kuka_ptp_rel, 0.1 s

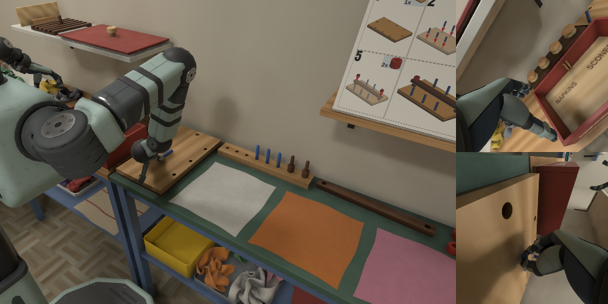R joints 107 2 16 122 -34 56 -122, 444 -23 41, 70 -10 -70, 15 99 1, 0, tips 11 29 104, 18 47 107, 5 36 55, -8 34 49. L joints 147 9 -66 131 -57 1 -45, 361 423 208, 0 0 -100, -100 0 0, 81, tips 13 10 103, 18 -89 104, 3 -89 105, -11 -90 102. Torso joints 721. Base. Camera -165 -699 694, 69 44 -58, 55 -84 2

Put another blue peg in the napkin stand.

R: PTP_REL {A1 0.45, A2 0.07, A3 0.07, A4 0.46, A5 0.14, A6 0.06, A7 0.12}
R: GRIP(0.5)
